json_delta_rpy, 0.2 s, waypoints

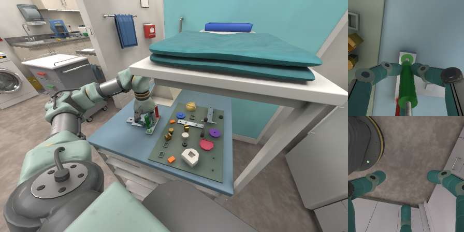R 233 -440 57, 0 0 -100, -3 -100 0, 70, tips 0 -43 147, 38 22 147, -37 21 147. L 368 390 72, -1 -2 -100, -86 51 0, 14, tips 0 17 145, 13 -7 145, -12 -7 145. Base. Head 34 40. Camera 92 48 477, 63 43 -64, 56 -83 0

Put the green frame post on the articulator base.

{"right": {"position": {"x": 0.5, "y": -0.3, "z": -0.3}, "rotation": {"roll": 0.1, "pitch": 0.0, "yaw": 0.0}, "thumb": {"thumb_x": 0.0, "thumb_y": -0.1, "thumb_z": 0.0}, "index": {"index_x": -0.5, "index_y": -0.3, "index_z": -0.6}, "middle": {"middle_x": 0.0, "middle_y": 0.1, "middle_z": 0.1}}, "left": {"position": {"x": 0.3, "y": 3.2, "z": -8.2}, "rotation": {"roll": 1.0, "pitch": -0.5, "yaw": 1.5}, "grip": 0.00, "thumb": {"thumb_x": 0.0, "thumb_y": -10.9, "thumb_z": -5.5}, "index": {"index_x": -11.2, "index_y": 8.8, "index_z": -7.0}, "middle": {"middle_x": 11.5, "middle_y": 6.6, "middle_z": -6.3}}, "base": {"forward": 0.2, "left": 0.1, "turn_left": 0.0}}
